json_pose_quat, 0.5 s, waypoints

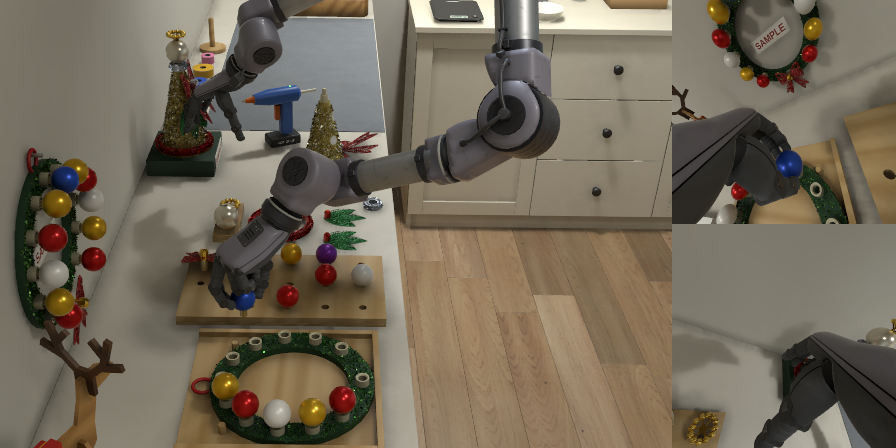R 615 96 164, 0 0 -100, 100 0 0, 96, tips 15 -12 123, 26 105 124, 5 106 125, -16 106 122, -40 102 103. L 316 539 125, 0 0 -100, -68 -73 0, 33, tips 15 -23 124, 23 -71 125, 5 -70 125, -12 -42 56, -28 -39 51. Base. Camera -259 1549 935, 33 -80 -51, -92 -39 1
{"right": {"position": [0.615, 0.096, 0.164], "rotation": [0.000, 0.707, 0.707, 0.001], "gripper": 0.096, "thumb": [0.015, -0.012, 0.123], "index": [0.026, 0.105, 0.124], "middle": [0.005, 0.106, 0.125], "ring": [-0.016, 0.106, 0.122], "little": [-0.040, 0.102, 0.103]}, "left": {"position": [0.316, 0.539, 0.125], "rotation": [0.001, 0.931, -0.365, 0.000], "gripper": 0.033, "thumb": [0.015, -0.023, 0.124], "index": [0.023, -0.071, 0.125], "middle": [0.005, -0.070, 0.125], "ring": [-0.012, -0.042, 0.056], "little": [-0.028, -0.039, 0.051]}, "base": [0.000, 0.000, 0.000]}

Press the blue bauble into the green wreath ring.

{"right": {"position": [0.615, 0.095, 0.164], "rotation": [0.000, 0.707, 0.707, 0.000]}, "left": {"position": [0.309, 0.625, 0.088], "rotation": [0.000, 0.939, -0.344, -0.002], "gripper": 0.018, "thumb": [0.017, -0.047, 0.117], "index": [0.022, -0.059, 0.122], "middle": [0.005, -0.057, 0.121], "ring": [-0.011, -0.041, 0.057], "little": [-0.027, -0.040, 0.051]}}
